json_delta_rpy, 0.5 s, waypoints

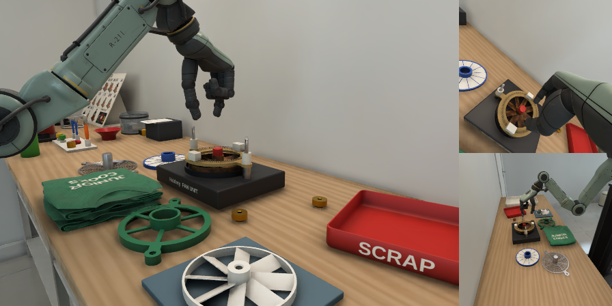R 615 -172 185, 0 0 -100, 99 -11 0, 24, tips 19 26 148, 20 86 150, 8 52 89, -14 48 80. Base. Camera 81 -676 269, 75 62 -24, 63 -77 -2

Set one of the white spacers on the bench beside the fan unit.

{"arm": {"position": {"x": 12.8, "y": -97.6, "z": -24.7}, "rotation": {"roll": -0.2, "pitch": -0.1, "yaw": -4.5}, "grip": 0.21, "thumb": {"thumb_x": 0.2, "thumb_y": -0.4, "thumb_z": 0.0}, "index": {"index_x": -0.2, "index_y": -1.1, "index_z": -0.1}, "middle": {"middle_x": -0.5, "middle_y": 0.0, "middle_z": -0.5}, "ring": {"ring_x": 0.0, "ring_y": 0.0, "ring_z": -0.6}}, "base": {"forward": 0.1, "left": 0.0, "turn_left": 0.0}}
